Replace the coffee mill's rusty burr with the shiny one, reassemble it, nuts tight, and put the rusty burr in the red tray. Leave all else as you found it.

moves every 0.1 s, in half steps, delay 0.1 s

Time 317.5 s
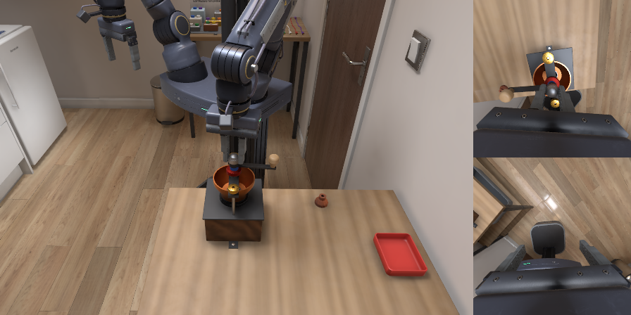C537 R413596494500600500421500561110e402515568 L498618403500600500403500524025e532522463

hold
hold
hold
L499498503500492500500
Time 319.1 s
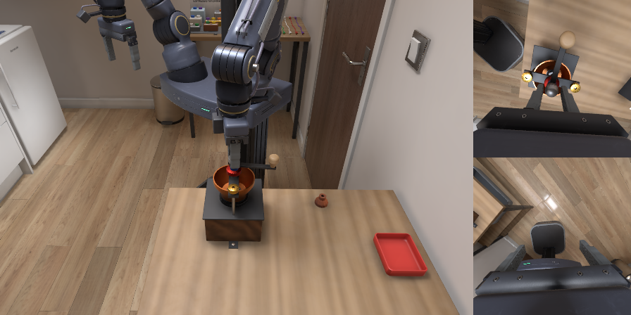C537 R413596494500600500421500561110e402515568 L498618403500600500524500403035e524520465

L499498503500376500500
L501498502500378500500
L501498502500376500500
L501498502500380500500
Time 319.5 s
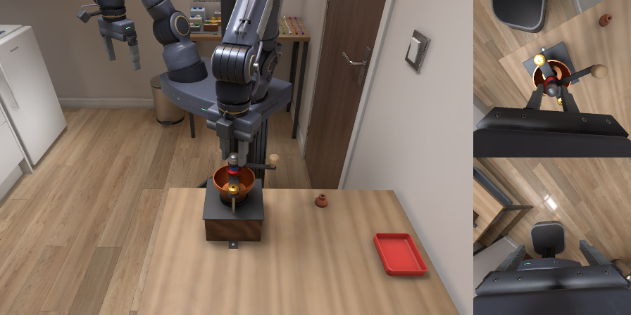C537 R413596494500600500421500561110e402515568 L498618403500600500585500447035e519519467

L499498503500378500500
L499498503500376500500
L501500502500378500500
L501500502500378500500
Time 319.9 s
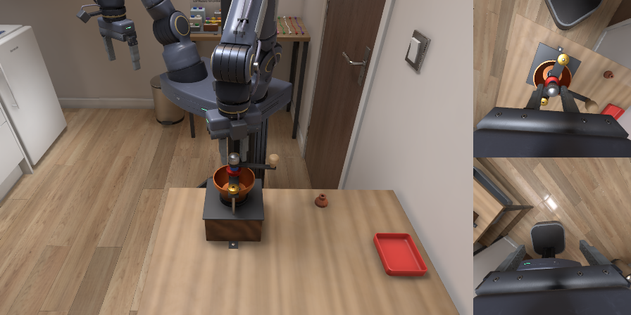C537 R413596494500600500421500561110e402515568 L498618403500600500591500541035e515518468

L501498502500380500500
L500498504500378500500
L502498503500378500500
L501498502500378500500
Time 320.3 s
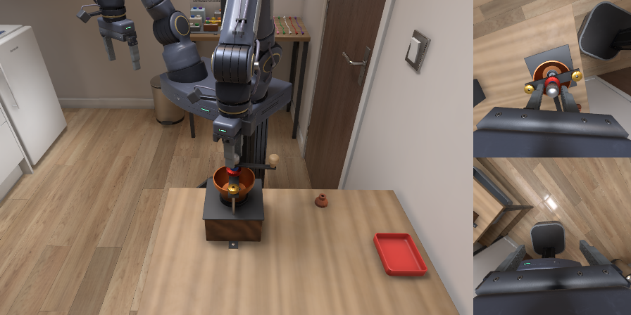C537 R413596494500600500421500561110e402515568 L498618403500600500528500596035e509518469

L501498502500376500500e451506507
L499498503500380500500
L499498503499378498500
L501500502499378498500
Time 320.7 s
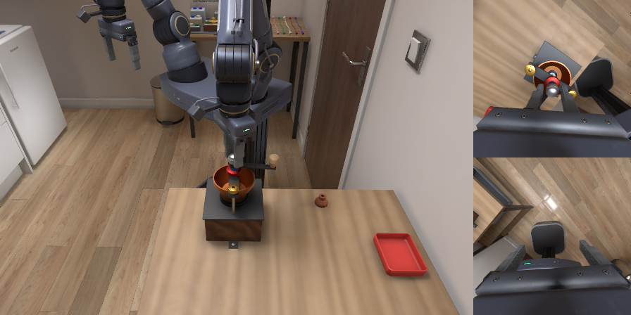C537 R413596494500600500421500561110e402515568 L498618403500600500445500583035e500519470

L501500502500378500500
L501500502500386500481
L501498502500426500500e456514504
L501498502500472500500
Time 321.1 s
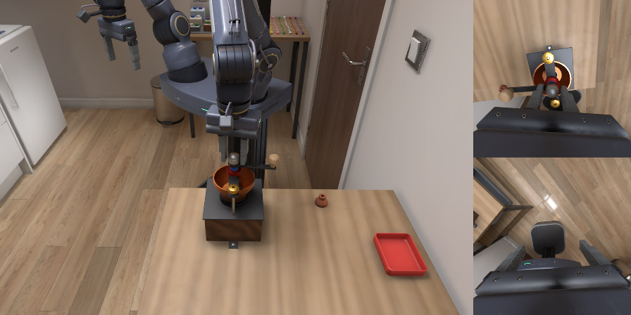C537 R413596494500600500421500561110e402515568 L498618403500600500401500516035e489522471

hold
L502500503500500500500
hold
hold
hold
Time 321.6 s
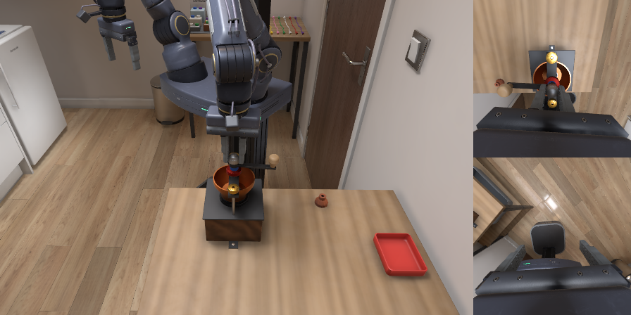C537 R413596494500600500421500561110e402515568 L498618403500600500401500511025e487523471

L501500502500548500500
L501500502500596500500
L501500502500620500500
L501500502500620500500
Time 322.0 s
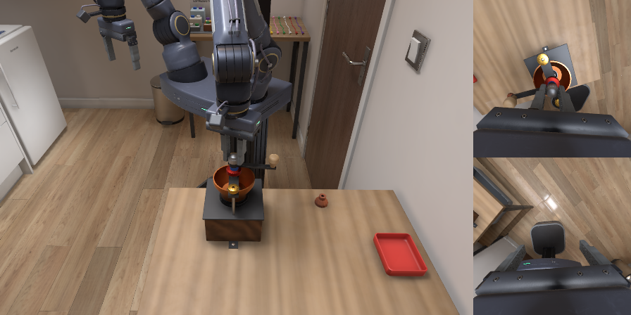C537 R413596494500600500421500561110e402515568 L498618403500600500410500543025e491521471

L501500502500622500500
L501500502501622502500
L501500502501622502500
L501500502501622502500
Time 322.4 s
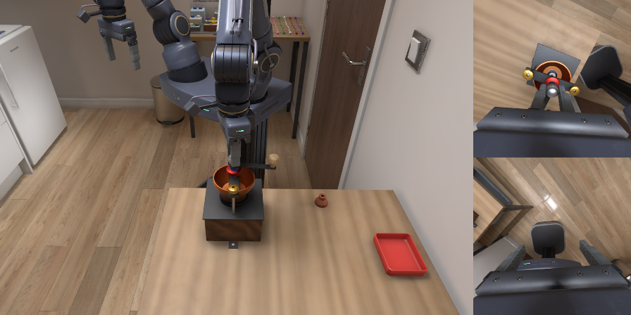C537 R413596494500600500421500561110e402515568 L497618403500600500485500599025e501519470

L503500501500620500500
L503500501500620500500
L503500501500622500500
L503500501500624500500
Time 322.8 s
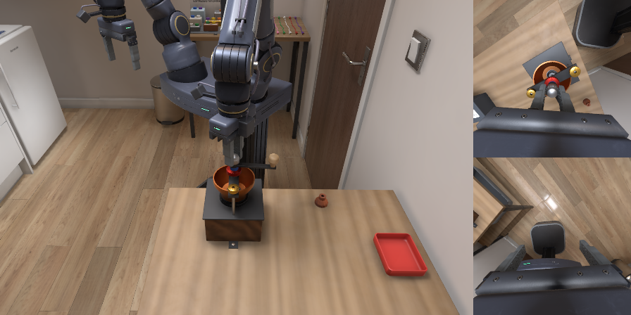C537 R413596494500600500421500561110e402515568 L497618403500600500557500582025e509518469

L502500499500620500500
L500500500500622500500
L500500500500622500500
L500500500500622500500
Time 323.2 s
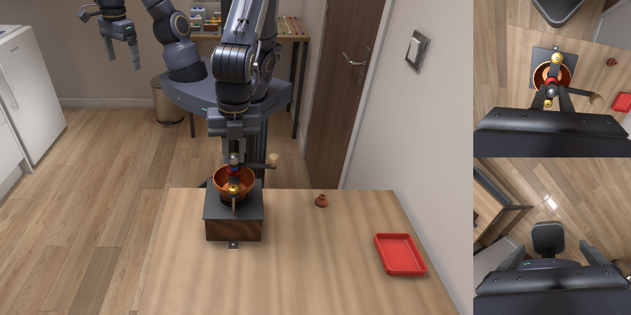C537 R413596494500600500421500561110e402515568 L498618403500600500600500498025e516518467

L500500500500622500500
L500500500500620500500
L500500500500620500500
L500500500500620500500
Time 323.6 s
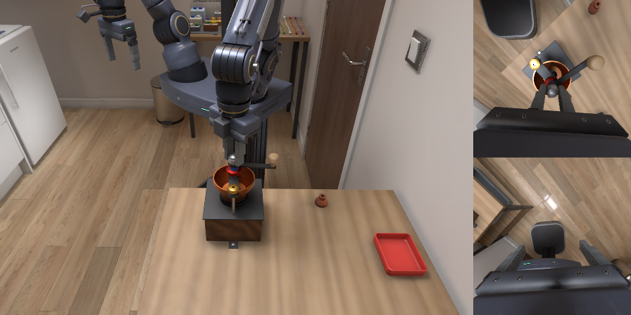C537 R413596494500600500421500561110e402515568 L498618403500600500563500422025e521519466

L500500500500624500500
L498500501500620500500
L498500501500622500500
L498500501500622500500
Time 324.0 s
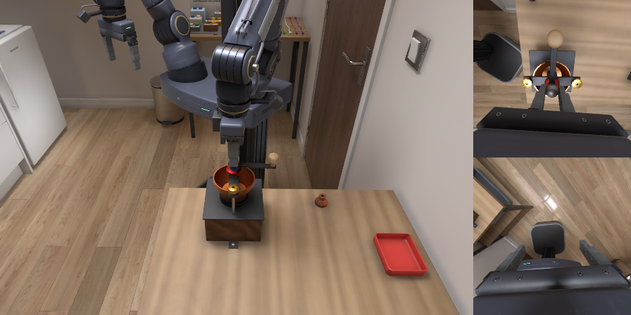C537 R413596494500600500421500561110e402515568 L498618403500600500481500402025e525520465

L499500503500622500500
L499500503500620500500
L499500503500620500500
L499500503500622500500
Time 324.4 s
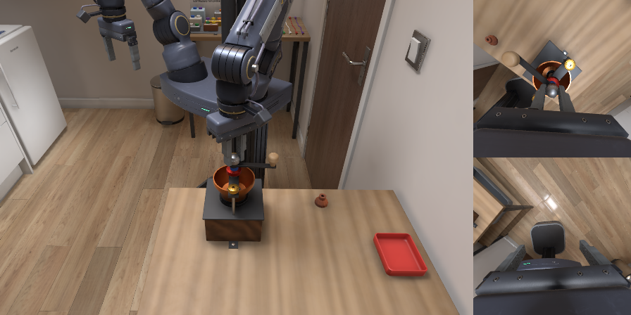C537 R413596494500600500421500561110e402515568 L498618403500600500419500442025e528521464

L499500503502622499500
L499500503500614500500
L501500502500578500500
hold
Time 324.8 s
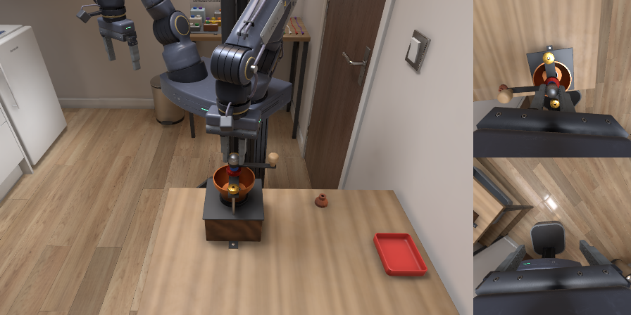C537 R413596494500600500421500561110e402515568 L498618403500600500405500530025e531522463

hold
hold
L500500504500514500500e517510493
L500500504500524500500e543522483
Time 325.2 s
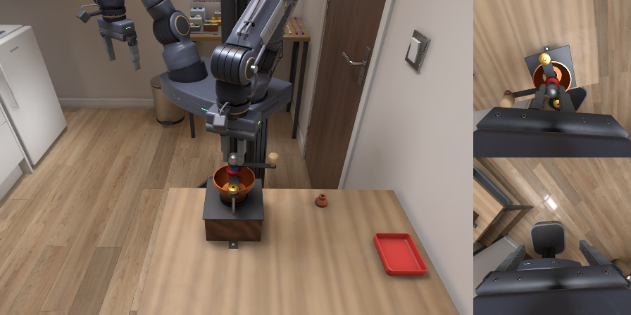C537 R413596494500600500421500561110e402515568 L498618403500600500406500535025e532522463

L501498502500522500500
Le518512492
hold
hold
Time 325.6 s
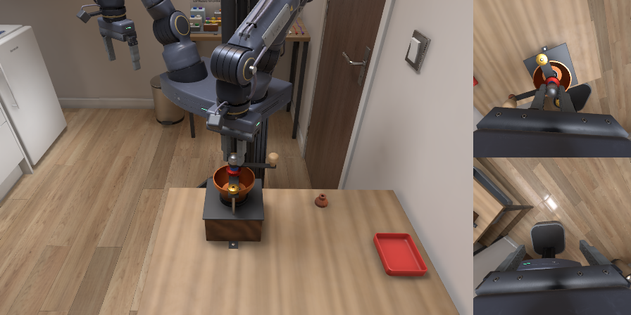C537 R413596494500600500421500561110e402515568 L498618403500600500411500546025e538525461

L501498502500502500513
hold
hold
hold
hold
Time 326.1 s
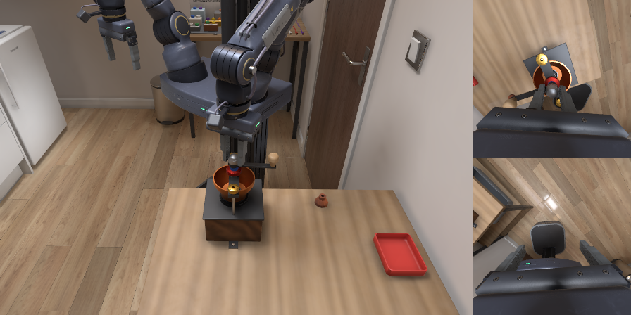C537 R413596494500600500421500561110e402515568 L498618403500600500411500546036e538526461

hold
L499496503
L499482503
L502462503e509494511
L510444506498498501500e520492519
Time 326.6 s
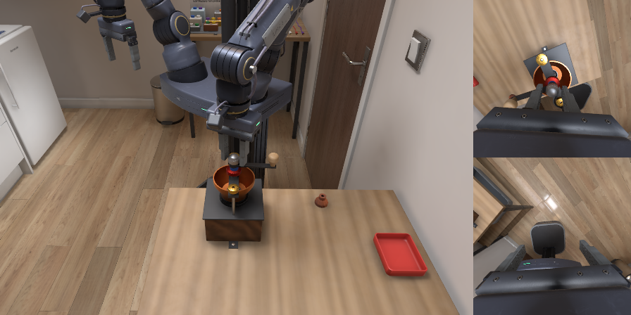C537 R413596494500600500421500561110e402515568 L498617403500600500412500547038e538525461

L523440508500498500497e530494525
L544456514500496500500e547500527
L569480521e563510527
L585502526500496500500e576516529
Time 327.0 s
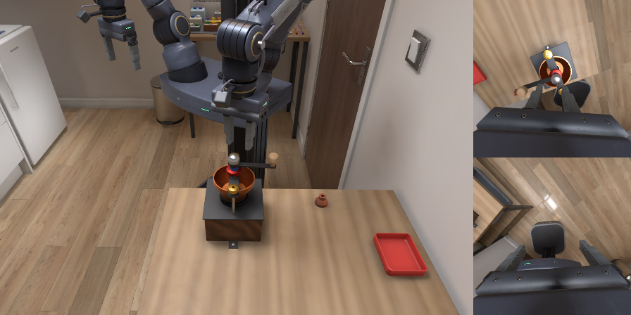C537 R413596494500600500421500561110e402515568 L502607404500600500411500545038e545524466

L591514528500494500500e579524532
L601530529500492500500e586534532
L611546532500492500500e593546535
L614560533500490500500e589552537
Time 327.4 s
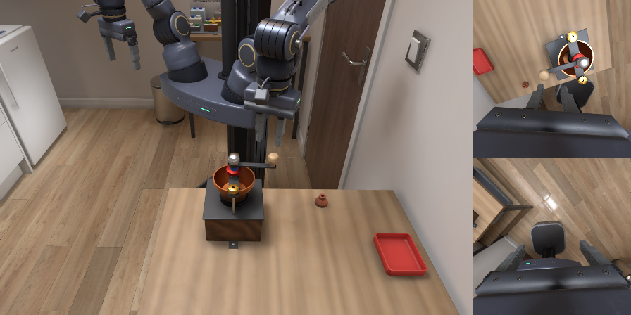C537 R413596494500600500421500561110e402515568 L521609409500600500409500542035e561529473

L611572532500490500500e585560538
L604584531500490500500e576564534
L594594530500490500500e567568527
L581602526500490500500e555566517
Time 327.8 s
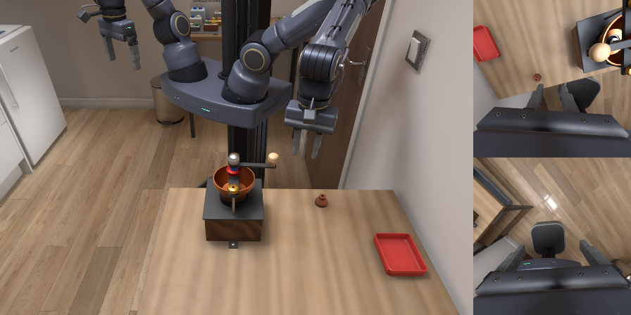C537 R414596494500600500421500561110e402515568 L541622415500600500407500536035e579541481

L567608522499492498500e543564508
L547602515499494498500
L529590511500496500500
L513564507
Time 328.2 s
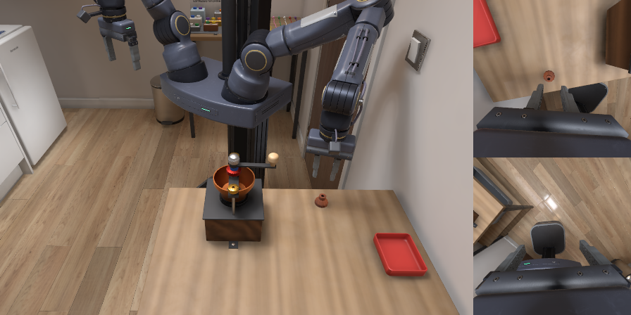C537 R414596494500600500421500561110e402515568 L558644419500600500405500530035e589554484

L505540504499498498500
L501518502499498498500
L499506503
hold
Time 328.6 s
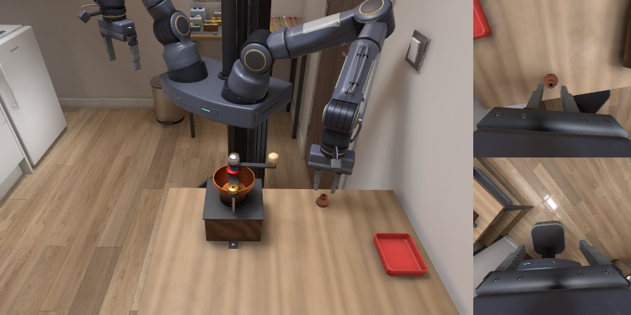C537 R414596494500600500421500561110e402515568 L560657420500600500404500528035e590559481

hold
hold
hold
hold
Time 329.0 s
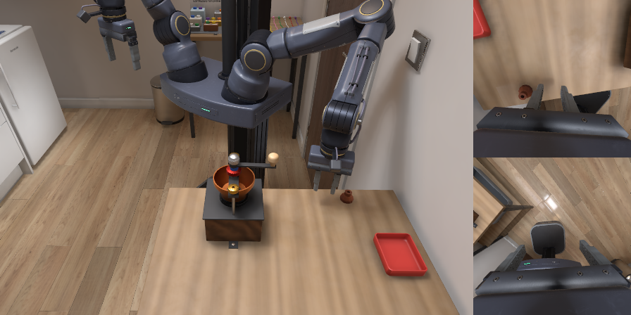C537 R414596494500600500421500561110e402515568 L560657420500600500404500528035e590560481

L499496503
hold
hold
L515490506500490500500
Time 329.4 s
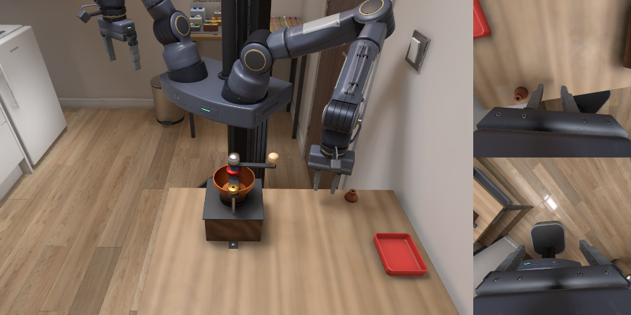C537 R414596494500600500421500561110e402515568 L560657420500600500404500528035e590559481

L537484509500476500500
L576488517500458500500e512492542
L603504525500448500500e517504548
L597528526500454500500
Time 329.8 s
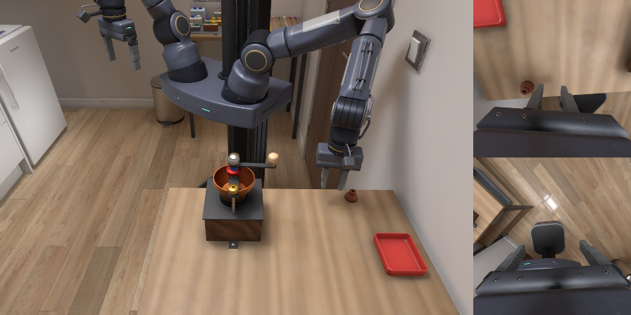C537 R413596493500600500421500561110e402515568 L568655421500600500401500513035e591558486

L565542519500470500500
L532540508
L511530503499496498475
L498516501
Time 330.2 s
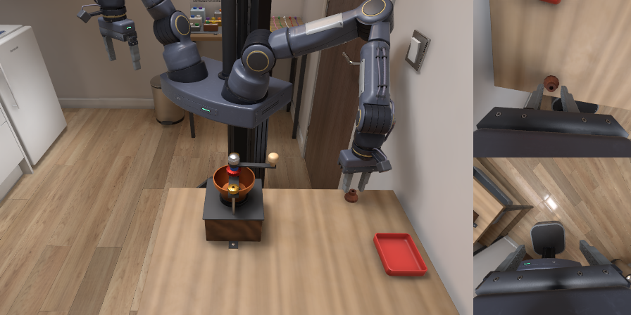C537 R414596494500600500421500561110e402515568 L583661425500600500401500489035e594562490

hold
L499498503500500500500
hold
hold
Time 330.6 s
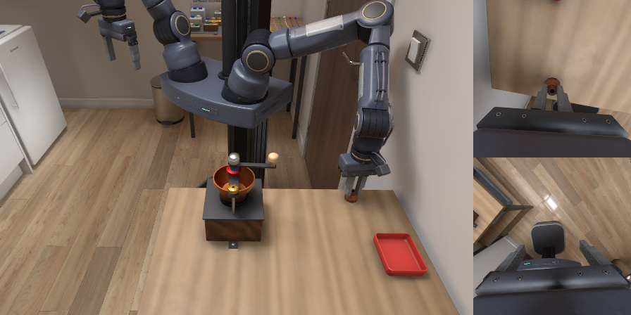C537 R414596494500600500421500561110e402515568 L583664425500600500401500489018e595563490

hold
hold
L501484497500498500500
L502470492500490500500
L506466478500468500500
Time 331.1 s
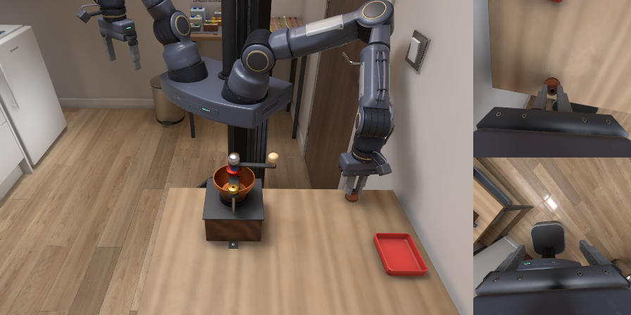C537 R414596494500600500421500561110e402515568 L583663425500600500401500487018e594563490

L507468464500442500500e490492478
L512474455500418500500e489496467
L513478454500400500500e486496462
L513482454499392498500e482494460
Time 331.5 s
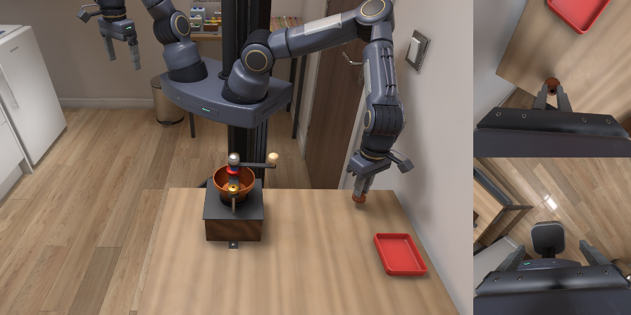C537 R414595494500600500421500561110e402515568 L585658418500600500412500452018e592560486

L512486452499388498500e481498458
L512486452499388498500e480500456
L512488452500388500500e480502456
L513488449500386500500e479506454
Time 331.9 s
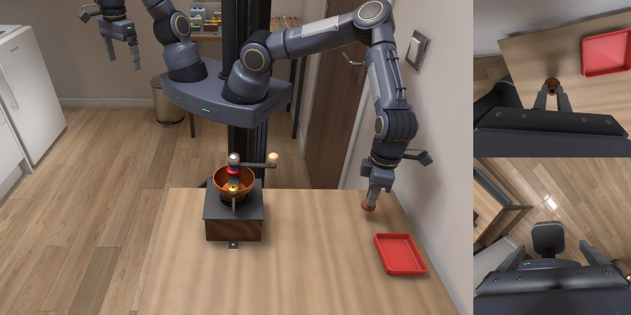C537 R414596494500600500421500561110e402515568 L588655406500600500482500402018e589560477

L514488451500388500500e479510454
L514490451499386498500e478510455
L514492451499386498500e478516455
L513492449499388498500
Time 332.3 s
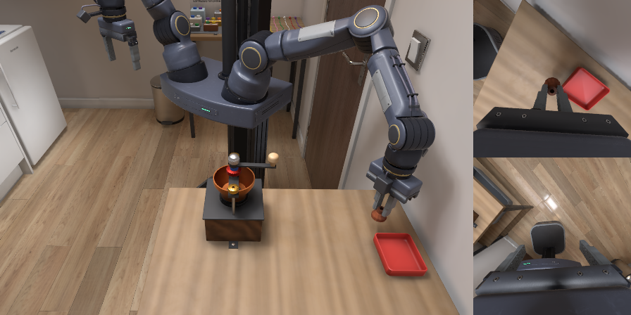C537 R414596493500600500421500561110e402515568 L591653395500600500559500420018e584561468

L514492451500390500500
L513492449498388501500
L514496451498388501500
L514498451499390498500e473542451
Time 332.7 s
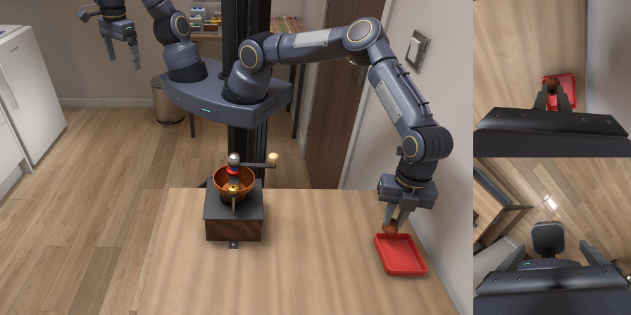C537 R414596493500600500421500561110e402515568 L594652384500600500599500487018e579566458

L513500454499400498500
L508504466500424500500
L506504478500450500500
L504502491500474500500
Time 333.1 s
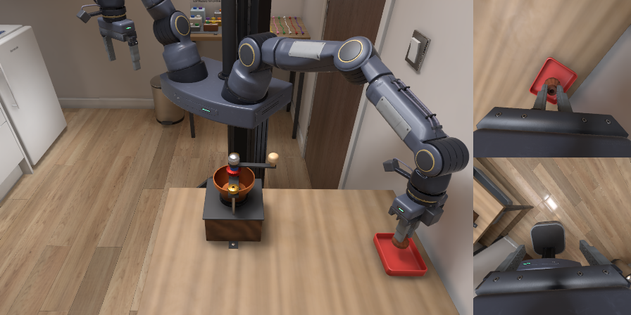C537 R414596493500600500421500561110e402515568 L596653376500600500590500544018e573574449

hold
hold
hold
L501508502
L504522500
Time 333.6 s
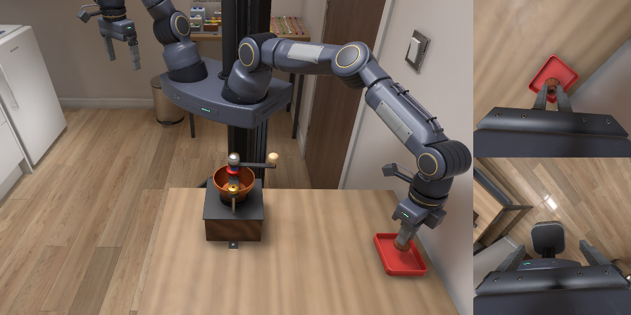C537 R414596494500600500421500561110e402515568 L597653375500600500584500554018e571577447

L504536500
L503538501
L499530503
L500520504499500498512
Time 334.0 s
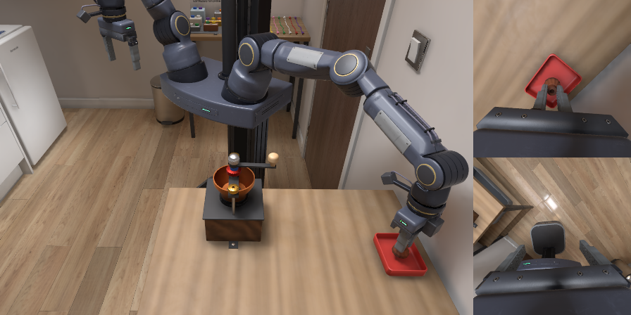C537 R414596493500600500421500561110e402515568 L598659374500600500584500554018e571582445

L500508504
hold
hold
hold
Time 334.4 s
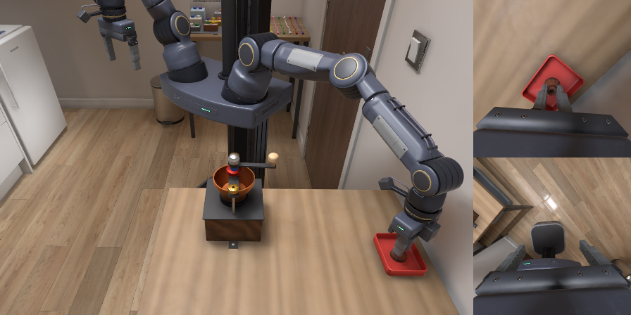C537 R414596494500600500421500561110e402515568 L598663374500600500584500554018e571583445

hold
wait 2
L499480503
L497456504500500500540
L493418513500500500540
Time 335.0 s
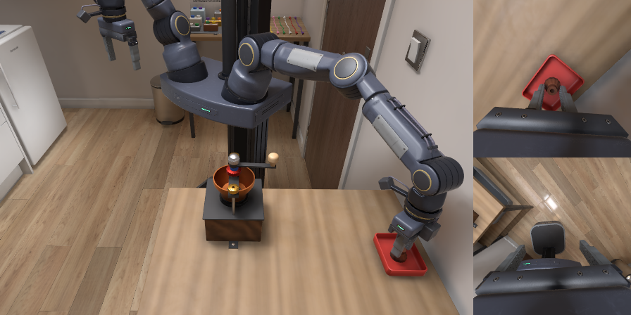C537 R414596494500600500421500561110e402515568 L598663374500600500584500554030e571583445

L486394528500500500540
L475378546498500501540e519388556
L467386560501500502540e514392567
L463404566501500502540
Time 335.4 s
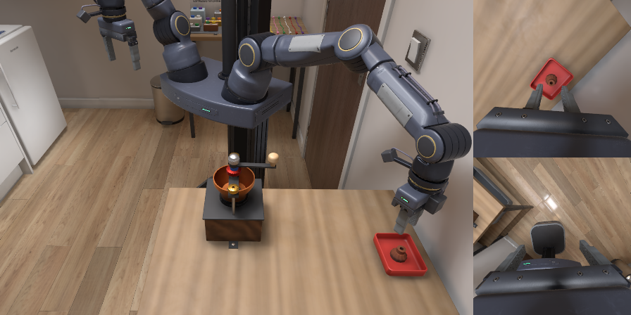C537 R414596494500600500421500561110e402515568 L595643379501600500584500554044e573565452

L467436560501500502540
L476466543501500502540
L485488527
hold
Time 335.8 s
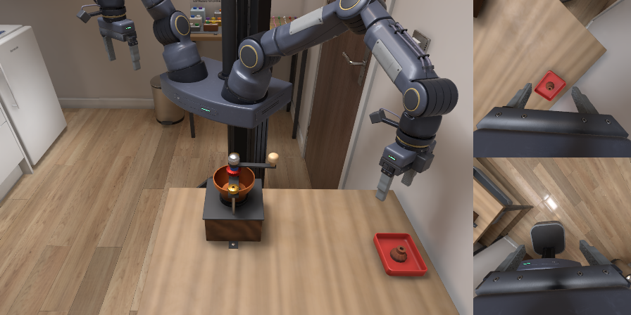C537 R413596494500600500421500561110e402515568 L588628390500600500584500554089e573548464

L498498505500500500500
hold
hold
hold
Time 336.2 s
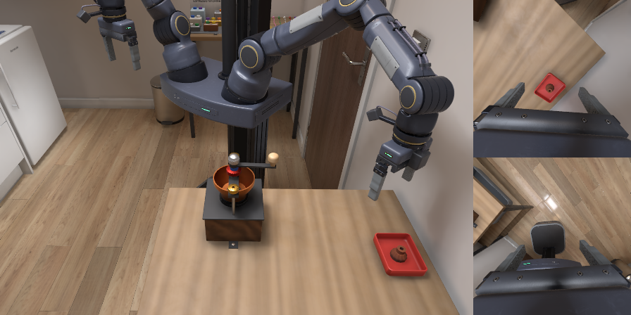C537 R414596493500600500421500561110e402515568 L587628391500600500584500554110e573546465

hold
hold
hold
hold
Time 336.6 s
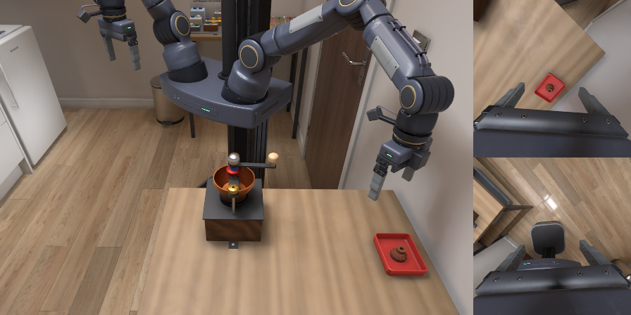C537 R414596494500600500421500561110e402515568 L587628391500600500584500554110e573546465

hold
hold
hold
hold
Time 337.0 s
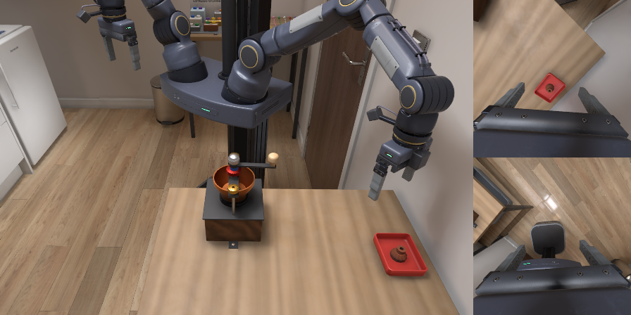C537 R414596494500600500421500561110e402515568 L587628391500600500584500554110e573546465

done
